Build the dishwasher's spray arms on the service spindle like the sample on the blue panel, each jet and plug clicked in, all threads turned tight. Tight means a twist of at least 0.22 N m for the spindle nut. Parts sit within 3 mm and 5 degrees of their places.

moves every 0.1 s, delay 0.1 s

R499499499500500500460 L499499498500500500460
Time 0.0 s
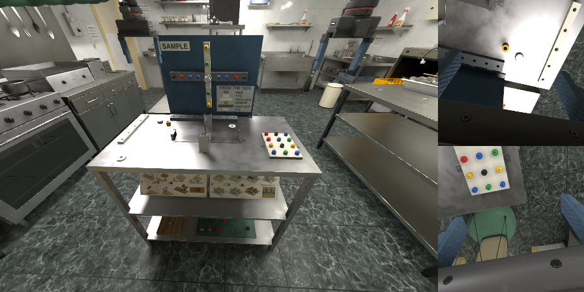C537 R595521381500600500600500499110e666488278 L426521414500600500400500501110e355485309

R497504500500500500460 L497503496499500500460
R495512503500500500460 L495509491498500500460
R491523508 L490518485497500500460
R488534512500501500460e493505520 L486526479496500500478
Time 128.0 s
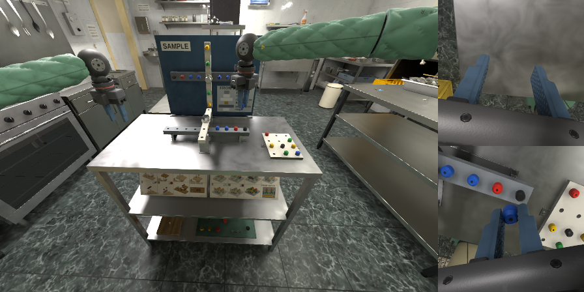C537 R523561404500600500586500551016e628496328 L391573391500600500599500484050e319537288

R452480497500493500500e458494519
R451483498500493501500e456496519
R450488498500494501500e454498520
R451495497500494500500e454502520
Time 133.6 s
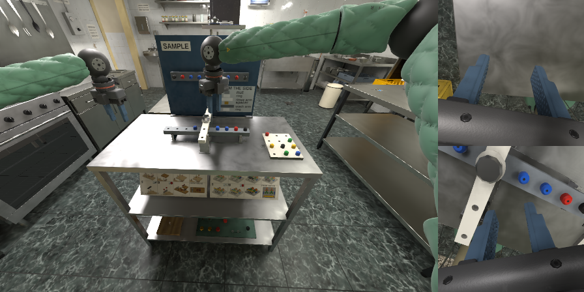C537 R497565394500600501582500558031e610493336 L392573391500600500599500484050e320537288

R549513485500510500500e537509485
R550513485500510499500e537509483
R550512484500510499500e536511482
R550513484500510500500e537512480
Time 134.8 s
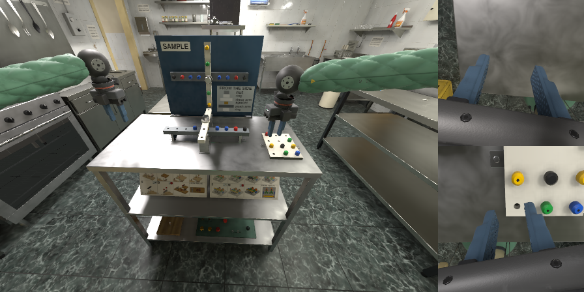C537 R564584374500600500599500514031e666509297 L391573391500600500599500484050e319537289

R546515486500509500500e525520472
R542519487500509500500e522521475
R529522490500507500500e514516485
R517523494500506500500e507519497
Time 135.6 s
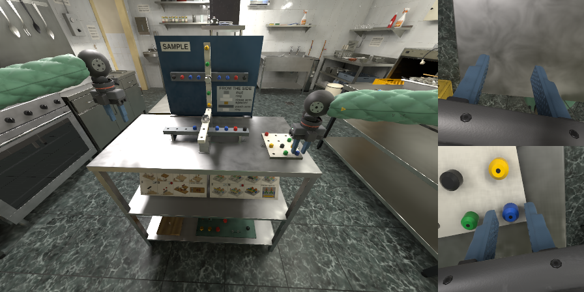C537 R585601368500600500600500496031e678524284 L391573392500600500599500484050e319537289

hold
hold
hold
hold
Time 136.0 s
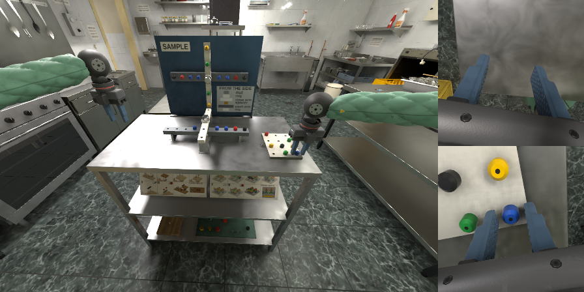C537 R585601368500600500600500496031e678524285 L391573392500600500599500484050e319537289

hold
R500499500
hold
R500499499
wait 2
R500499499500500500468
hold
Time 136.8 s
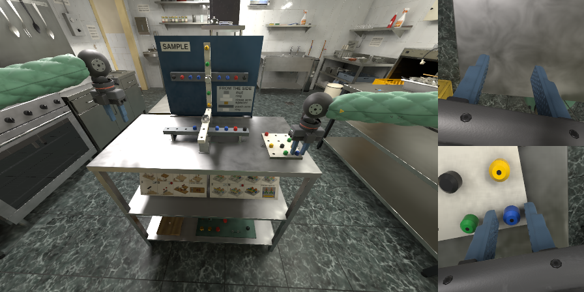C537 R585602368500600500600500496031e678524285 L391573392500600500599500484050e319537289

hold
hold
hold
hold
R500494499
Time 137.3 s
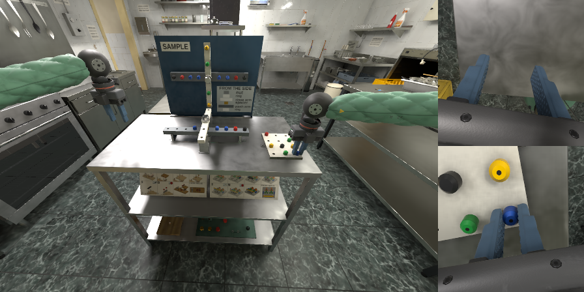C537 R585602368500600500600500496017e678524285 L391573392500600500599500484050e319537289

R500485499
R494479501
R484479503
R473480507e480483527
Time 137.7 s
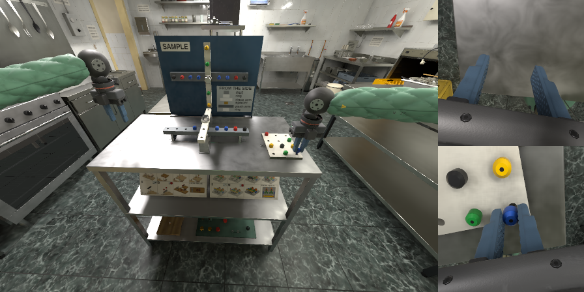C537 R584597368500600501600500496017e678523285 L391573391500600500599500484050e319537289

R462479510e472477535
R454478512e467476539
R453480511e465479539
R453481512e464482539
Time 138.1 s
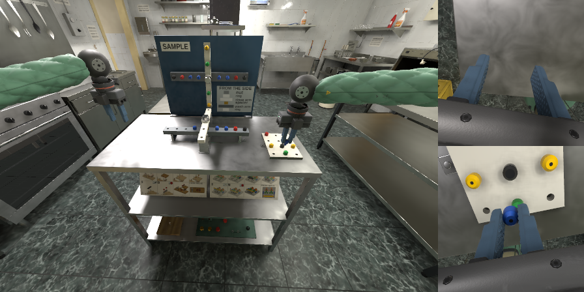C537 R568588373500600500600500496017e668513297 L391573392500600500599500484050e319537289

R452482512e461483539
R453484512e460485537
R452483512e459486535
R451483512e457487534
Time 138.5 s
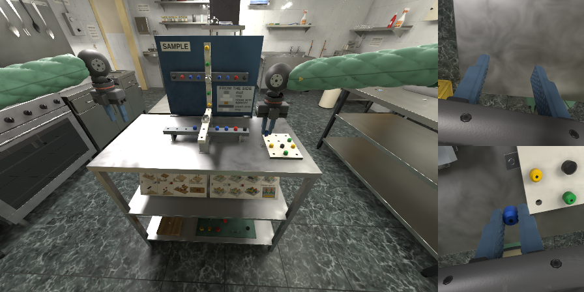C537 R547581379500600500600500496017e653505312 L391574391500600500599500484050e319537289

R452484512e456489532
R453484512e455490530
R452484513e454492529
R451485513e452493529
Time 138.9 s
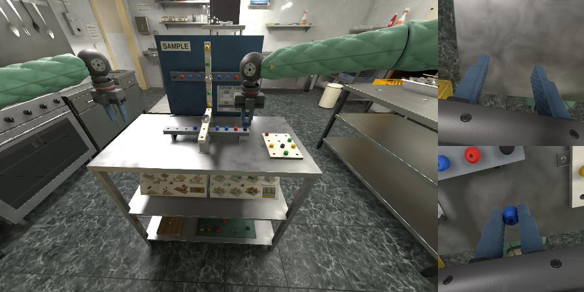C537 R526574384500600500600500496017e635498324 L391573391500600500599500484050e319537288

R452486513500500500500e451495527
R451487513e450497526
R450489513e449499524
R451491512e449500522
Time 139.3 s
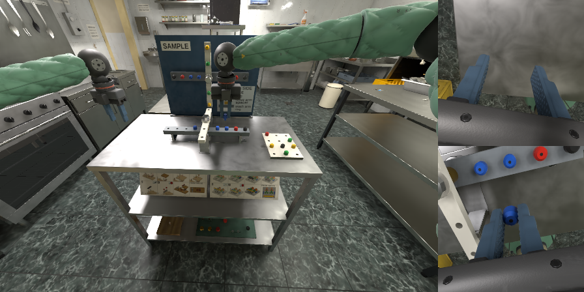C537 R504568391501600500600499496017e616494334 L391573391500600500599500484050e320537289

R450493512e448504522
R450496513e446506521
R452502513e447509519
R454508512e448514519
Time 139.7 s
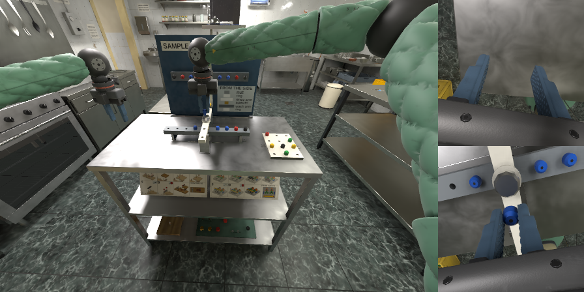C537 R482566397501600500600499496017e595493342 L392573391500600500599500484050e320537288

R459515511e452518518
R468522508e461519515
R478529505
R487527503
